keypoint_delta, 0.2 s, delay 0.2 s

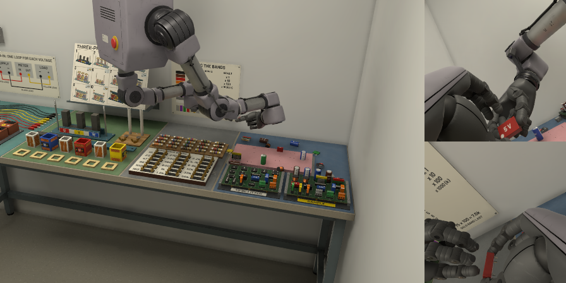R 150 704 1754, -89 36 30, 41 29 86, 15, tips 14 25 124, 22 67 125, 5 44 63, -12 42 56, -28 40 52. L 122 688 1771, 73 59 -34, -59 80 12, 33, tips 15 -23 124, 23 -71 125, 5 -71 125, -11 -40 66, -27 -38 59. Base. Camera 844, 1 42 91, 100 -3 0

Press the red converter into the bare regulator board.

R501500500506504512494495486t502512498i499489497m500500500r500500500l500500500 L516509487499501499499501499t500500500i500500500r500500500l500500500 B500500500
